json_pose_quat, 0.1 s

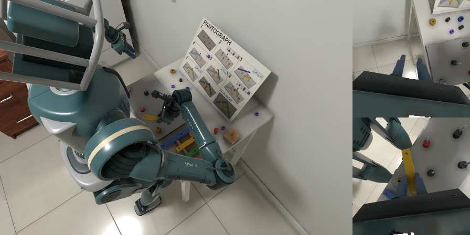R 254 -20 78, -35 35 -87, 71 71 0, 21. L 344 370 113, 46 -20 -86, -41 -91 -1, 31. Base. Camera 59 -480 928, 26 43 -87, 82 -57 -4
{"right": {"position": [0.254, -0.020, 0.078], "rotation": [0.236, -0.369, -0.894, -0.097], "gripper": 0.021}, "left": {"position": [0.344, 0.370, 0.113], "rotation": [0.052, 0.944, -0.205, 0.255], "gripper": 0.031}, "base": [0.000, 0.000, 0.000]}

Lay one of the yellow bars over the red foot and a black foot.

{"right": {"position": [0.250, -0.006, 0.078], "rotation": [0.234, -0.389, -0.885, -0.102], "gripper": 0.015}}
